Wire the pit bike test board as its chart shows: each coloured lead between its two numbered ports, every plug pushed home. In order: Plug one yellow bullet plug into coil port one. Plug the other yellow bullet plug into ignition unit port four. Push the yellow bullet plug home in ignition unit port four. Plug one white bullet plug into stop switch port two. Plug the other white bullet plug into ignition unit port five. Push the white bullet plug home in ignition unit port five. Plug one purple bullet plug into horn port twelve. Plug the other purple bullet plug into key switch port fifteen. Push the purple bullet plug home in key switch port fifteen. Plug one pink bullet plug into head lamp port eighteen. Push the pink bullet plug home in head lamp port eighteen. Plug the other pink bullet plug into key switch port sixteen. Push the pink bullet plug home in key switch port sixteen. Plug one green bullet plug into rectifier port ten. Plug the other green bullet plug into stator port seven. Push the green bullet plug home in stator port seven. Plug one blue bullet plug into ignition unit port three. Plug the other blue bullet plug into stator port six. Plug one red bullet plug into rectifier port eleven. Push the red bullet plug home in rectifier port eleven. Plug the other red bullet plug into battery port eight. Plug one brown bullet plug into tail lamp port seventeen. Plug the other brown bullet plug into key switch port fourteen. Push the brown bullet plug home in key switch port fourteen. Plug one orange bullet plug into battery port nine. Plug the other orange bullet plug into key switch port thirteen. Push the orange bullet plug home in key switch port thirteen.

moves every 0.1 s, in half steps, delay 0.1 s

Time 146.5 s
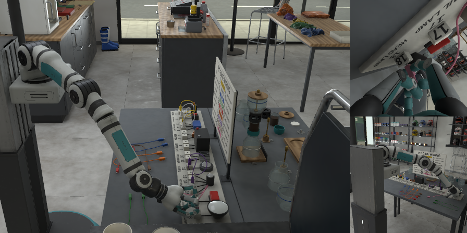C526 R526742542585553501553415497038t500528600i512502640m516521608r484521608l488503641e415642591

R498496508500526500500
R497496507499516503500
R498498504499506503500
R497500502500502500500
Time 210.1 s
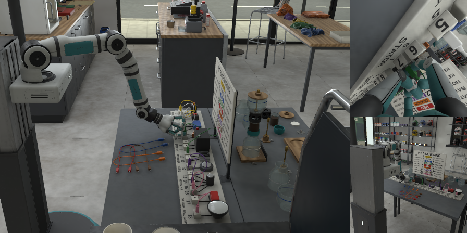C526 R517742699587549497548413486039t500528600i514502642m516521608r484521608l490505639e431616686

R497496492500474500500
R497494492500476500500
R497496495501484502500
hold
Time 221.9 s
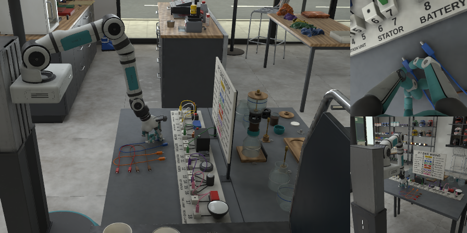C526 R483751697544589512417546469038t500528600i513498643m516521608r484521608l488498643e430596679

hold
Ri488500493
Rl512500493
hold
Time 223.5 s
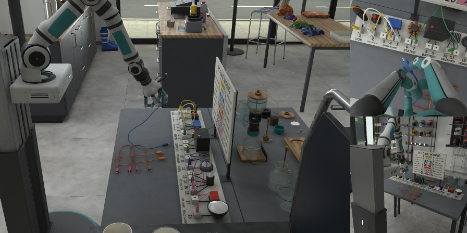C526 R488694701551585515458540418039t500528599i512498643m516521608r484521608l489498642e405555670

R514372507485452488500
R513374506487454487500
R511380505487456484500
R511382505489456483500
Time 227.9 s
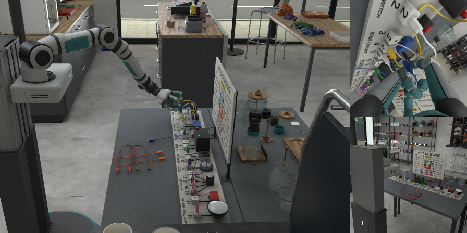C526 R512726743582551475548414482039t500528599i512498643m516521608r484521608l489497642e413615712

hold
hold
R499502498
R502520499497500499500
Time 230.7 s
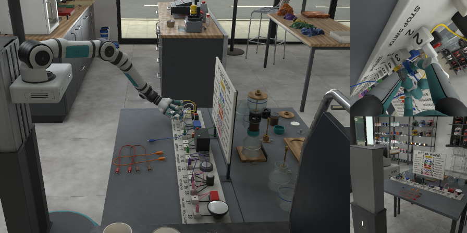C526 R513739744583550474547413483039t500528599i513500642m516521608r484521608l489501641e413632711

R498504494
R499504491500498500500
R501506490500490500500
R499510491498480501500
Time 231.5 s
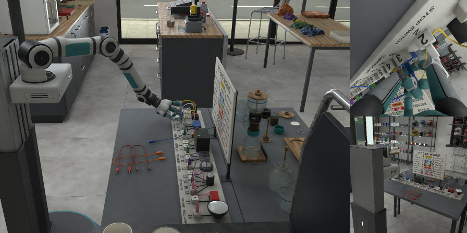C526 R513740743586550491549413493039t500528599i513503641m516521608r484521608l489502640e416627709

R499510491501474502500
R499510491499478503500
R498510494499490503500
R498510497501506502500
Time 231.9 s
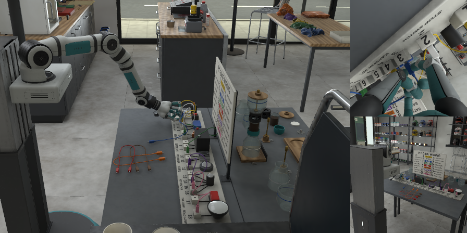C526 R514741742587549505549413502038t500528600i513503641m516521608r484521608l489502640e419622706

R497510499501520502500
R499512498498526501500
R500508500498530501500
R500508500501530502500
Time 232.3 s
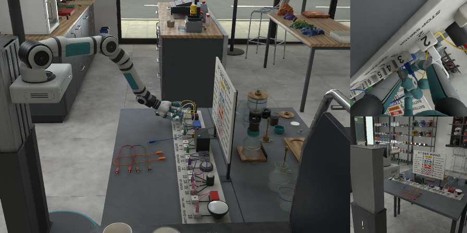C526 R514741743587549493549413494039t500528599i513503641m516521608r484521608l489502640e417625708

R500508500501530502500
R497510499498528501500
R498512497498514501500
R497512495501498502500
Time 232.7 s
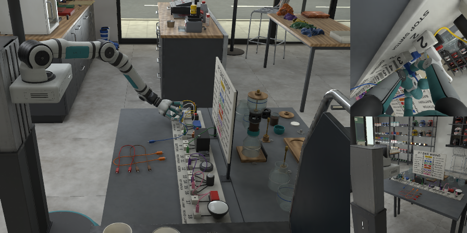C526 R514742743583550475547413484039t500528599i511503640m516521608r484521608l488504641e414634711

R497506492501488502500
R499502491498482501500
R499498491498480501500
R497496492501482502500
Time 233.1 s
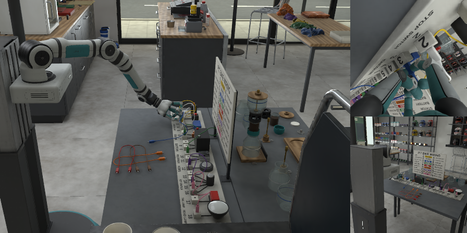C526 R514741743585550483548413489038t500528599i512502641m516521608r484521608l488503641e415631710

R498496494501488502500
hold
hold
Ri506498500l494498500
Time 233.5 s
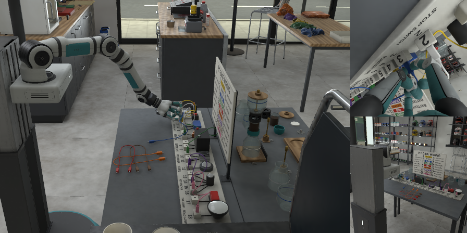C526 R514741743586550490550414492039t500528599i513500642m516521608r484521608l489500641e416626709

Ri505497500l495497500
Ri505496500l495496500
R498498497i505497500l495497500
Ri506497502l493496503
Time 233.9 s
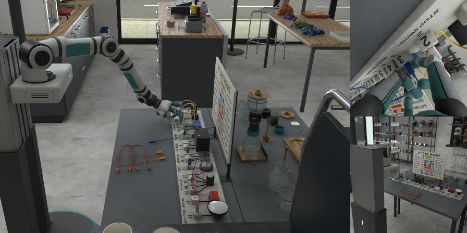C526 R514741743586551490550414493038t500528600i518497642m516521608r484521608l484497641e416626709

Ri502497503l497498503
Ri498499502l501499502
Ri497499501l503500501
Ri498500502l502500502
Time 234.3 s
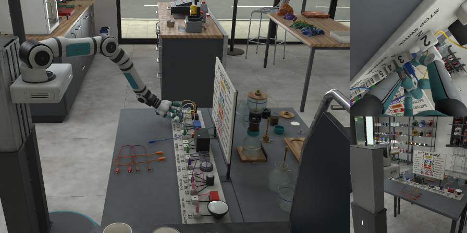C526 R514741743586550490550414493039t500528599i520495644m516521608r484521608l481495644e416626709

Ri500499502l500499502
Rl499499502
hold
R496496498
R487490499498500501500
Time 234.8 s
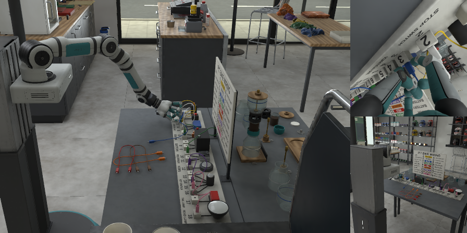C526 R514741743586550490550414492038t500528600i519494646m516521608r484521608l481494646e416626709

R477480501498498504500
R461468499497492509500
R451458492499486517500
R453458473505482530500
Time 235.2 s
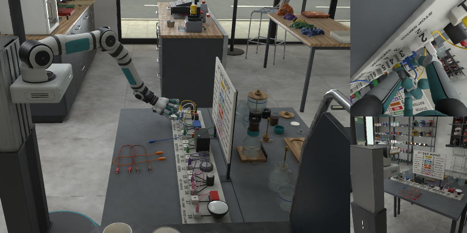C526 R506735743582556494556417497039t500528599i519494646m516521608r484521608l481494646e415613709

R462466453512480540500
R472474439516482547500
R479482432519484550500
R482486433516484549500
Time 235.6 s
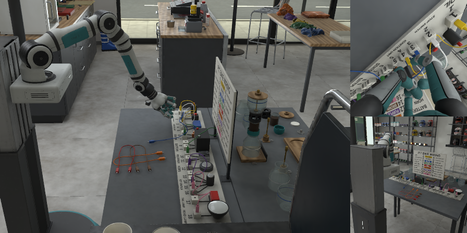C526 R499730732560579511580440499038t500528600i519494646m516521608r484521608l481494646e420592696

R482490437515484548500
R484494451512488540500
R486498457507490532500
R486500461502492528500
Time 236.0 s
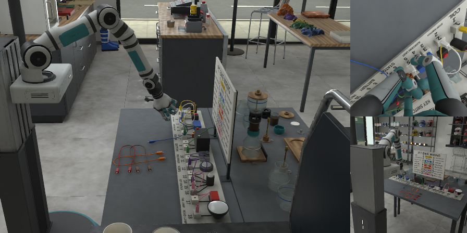C526 R496729723535591522593463503039t500528599i519494646m516521608r484521608l481494646e423587686

R490498459500490529500
R487498451498486537500
R484500446493484543500
R481506443485482543500
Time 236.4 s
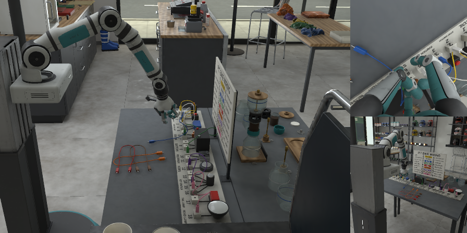C526 R492730712505598522599492513038t500528600i519494646m516521608r484521608l481494646e428589677

R482512444480482542500
R482522447474482541500
R484528453471482536500
R486530464473486525500
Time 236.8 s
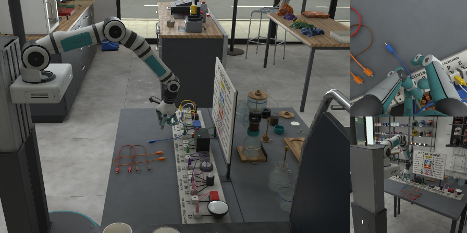C526 R488734701477597505595521524039t500528599i519494646m516521608r484521608l481494646e432598675

R489526476479492516500
R492518484488494510500
R495510489493496504500
hold
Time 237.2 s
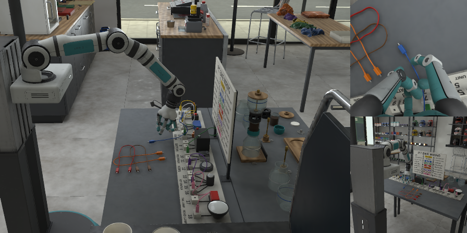C526 R486739696466594491590535526039t500528599i519494646m516521608r484521608l481494646e434612677

hold
R497498499500500500500
hold
R493502497499500503500
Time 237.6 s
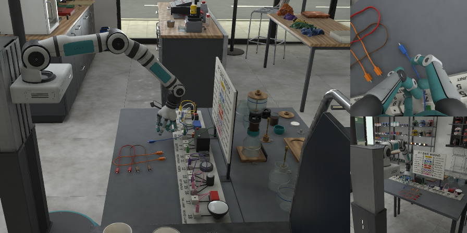C526 R486739696466594490590535526039t500528599i519494646m516521608r484521608l481494646e434613677

R485508496497500507500
R473520492496498512500
R463530488495496518500
R463536488496496519500
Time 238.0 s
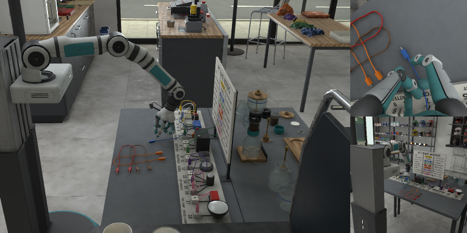C526 R480743694458590487586544526039t500528599i519494646m516521608r484521608l481494646e435619678

R473536492497498514500
R484530494497498507500
R491520497
R494510499
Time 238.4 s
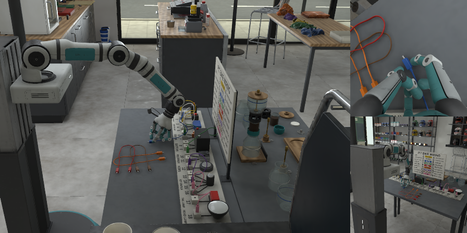C526 R477750693452586484582550526038t500528600i519494646m516521608r484521608l481494646e435627678

hold
R499500498
hold
hold
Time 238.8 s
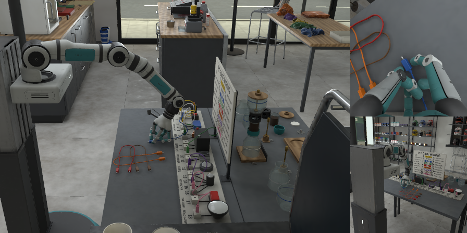C526 R476751693452586484582550526039t500528599i519494646m516521608r484521608l481494646e435628678

Ri494502500l506502500
Ri488504493l512504493
Ri488504493l512504493
Ri488504493l512504493
Ri488503492l512503492
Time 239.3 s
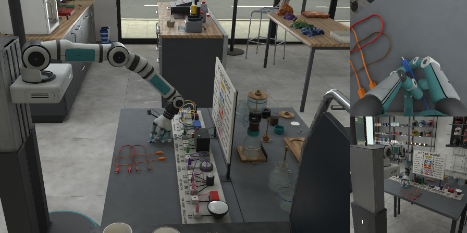C526 R476751693452586484582550526038t500528600i513497643m516521608r484521608l488497643e435628678

Ri488501492l512501492
hold
hold
Rl512500493
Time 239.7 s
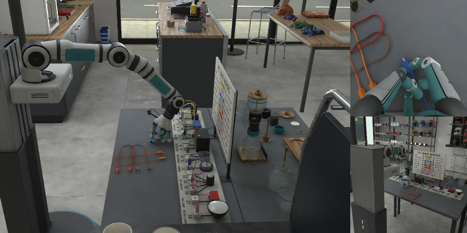C526 R476751693452586484582550526039t500528599i512498642m516521608r484521608l488498642e435628678

Ri489500494
hold
hold
R498480497
R498462497503502498500
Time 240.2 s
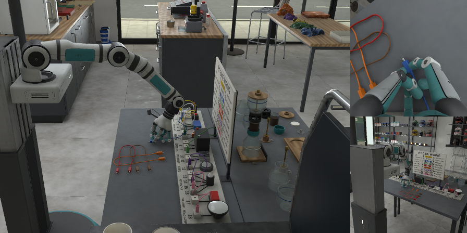C526 R476751693452586484582550526038t500528600i512498642m516521608r484521608l488498642e435628678

R499452498507504493500
R499446498510506486500
R502440499514510478500
R503436501516512473500
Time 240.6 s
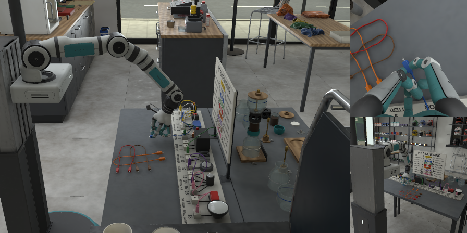C526 R477742693457590490586544526039t500528599i512498642m516521608r484521608l488498642e435614677

R506436506516512466500
R511436509517512460500
R515434512517512453500
R517436515515512450500
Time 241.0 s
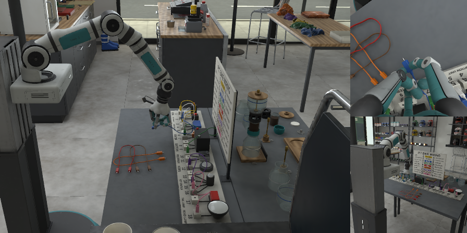C526 R479729695481598504596518522038t500528600i512498642m516521608r484521608l488498642e429588673

R522442519512512449500
R527454523511510447500
R533478528508508447500
R540500531505508449500
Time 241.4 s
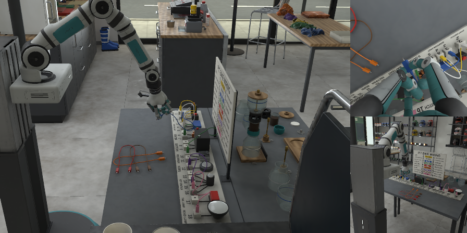C526 R486717700520597514597478514039t500528599i512498642m516521608r484521608l488498642e419571673

R549518530503508450500
R554526524500510450500
R559530516496510447500
R562530510496510447500
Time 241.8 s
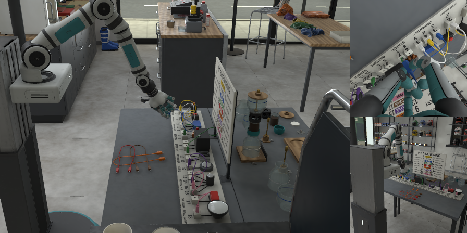C526 R499720707559580513580440506038t500528600i512498642m516521608r484521608l488498642e422580682

R558528505498510453500
R552526502499510462500
R539518501500508474500
R526512502
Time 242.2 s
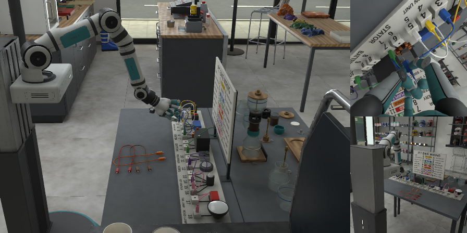C526 R512725708581558506558418502039t500528599i512498642m516521608r484521608l488498642e426595687

R513504501501500494500
R504500499501500497500
hold
hold
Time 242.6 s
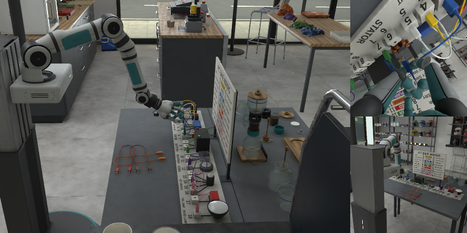C526 R515726709584555505555416502039t500528599i512498642m516521608r484521608l488498642e427597687

R502524499
R504546499502500499500
R503544501
R500532500
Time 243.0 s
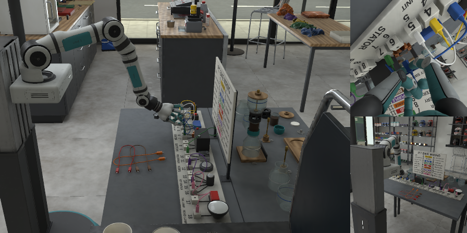C526 R515731709584555506555416502038t500528600i512498642m516521608r484521608l488498642e428603688

R499524498
R498520497
R498514497
R496512498
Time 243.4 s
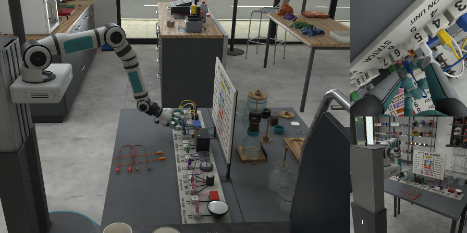C526 R516738709584554506554416501039t500528599i512498642m516521608r484521608l488498642e429610688

R497512499
R499512498501500502500
hold
hold
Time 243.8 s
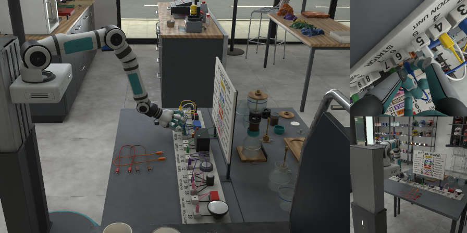C526 R516739709584554506554416501038t500528600i512500642m516521608r484521608l489501641e430611688

hold
R499506496
R501506494500502500500
R501508497500516500500
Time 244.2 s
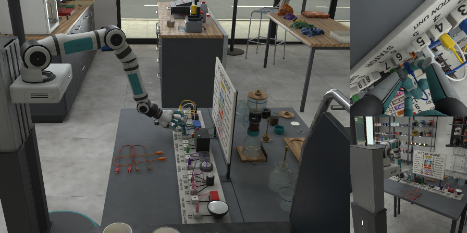C526 R516740709584554506554416501039t500528599i513501642m516521608r484521608l489501641e430611688

R500512500499532503500
R497512502499540503500
R497508502500536500500
R496508498500510500500
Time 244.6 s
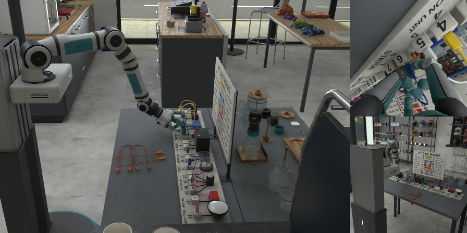C526 R516741709583554490553416490038t500528600i513501642m516521608r484521608l489501641e427614694

R496506493498482501500
R498506489498462501500
R498508489501456502500
R494508492
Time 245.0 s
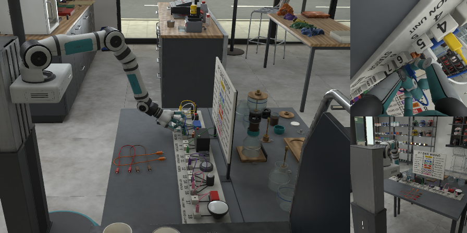C526 R516741709584554496553416495039t500528599i513502642m516521608r484521608l489502640e428614692

R495508496501502502500
R497506502498524501500
R497506502498538501500
R497508502501534502500
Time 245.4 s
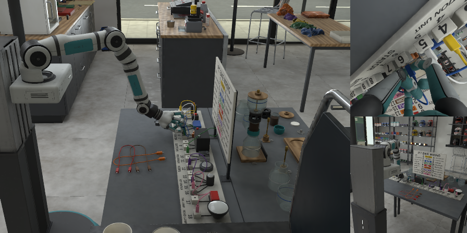C526 R516742709584554495553416494038t500528600i513502642m516521608r484521608l489502640e427615693

R497510499501522502500
R498510494499496503500
R499510491499470503500
R498512489501464502500
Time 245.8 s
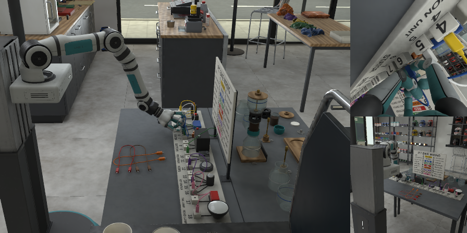C526 R516742709583554487553416489039t500528599i513503641m516521608r484521608l489504640e427616695

R496512491501470502500
R497508495499486503500
R496502498499506503500
R497496499500516500500
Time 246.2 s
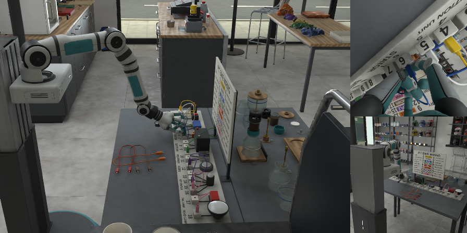C526 R516742709584554504554416499039t500528599i513503641m516521608r484521608l489503640e430614689

R497494499500514500500
R496496498500510500500
hold
hold
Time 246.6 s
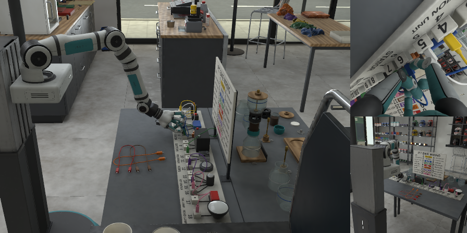C526 R516741709584554496554416494039t500528599i513500642m516521608r484521608l489500641e428614692

R496504498498506501500
R497508499499514503500
R497510499501516502500
R497512499500514500500
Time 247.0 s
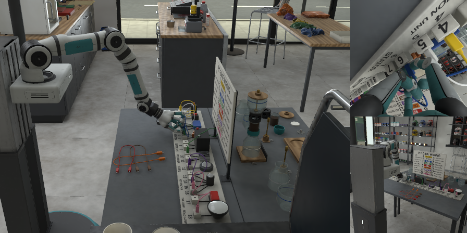C526 R516742709584554491554416491039t500528599i513500642m516521608r484521608l489501641e427615693

R496510498500506500500
R497508495499494503500
R496508493499484503500
R496508493500480500500
